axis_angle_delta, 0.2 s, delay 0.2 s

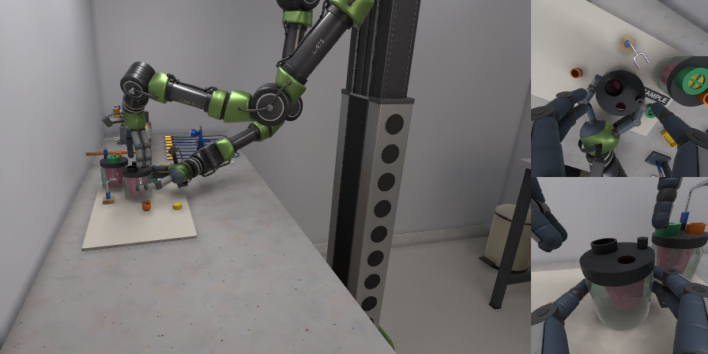R 625 -21 905, 98 5 -18, 5 -100 0, 77, tips 0 -46 145, 12 48 146, -12 48 146. L 630 -21 981, 0 1 -100, 34 -94 -1, 88, tips 0 53 145, 12 -52 147, -12 -52 147. Base. Camera 583 1108 1312, -28 -90 -33, -96 28 3

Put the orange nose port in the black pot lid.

right position: -0.1 -0.1 -0.2; rotation: -0.36 0.89 -0.28 0.1; gripper: 6.2; thumb: 0.0 2.4 -0.3; index: 0.0 -1.9 -0.1; middle: 0.0 -2.0 -0.1
left position: -0.9 5.2 1.3; rotation: -0.01 0.00 1.00 15.2; gripper: 5.5; thumb: 0.0 -2.0 0.0; index: 0.0 1.8 0.0; middle: 0.0 1.8 0.0
base: 0.0 0.0 0.0
